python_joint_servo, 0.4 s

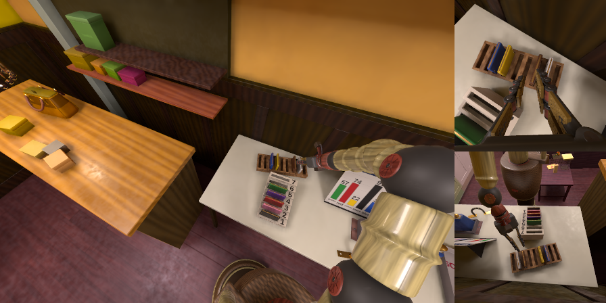R joints -17 39 4 102 -114 -21 -98, 692 293 174, 30 43 -85, 81 -58 -1, 23. Torso joints 309. Camera 32 246 971, 42 41 -81, 70 -72 0
arm.servo_j([-0.290, 0.688, 0.062, 1.780, -1.983, -0.365, -1.712])
arm.gripper.move(0.023)
torso.move(0.309)

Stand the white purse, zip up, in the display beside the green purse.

arm.servo_j([-0.325, 0.783, 0.026, 1.709, -2.008, -0.192, -1.409])
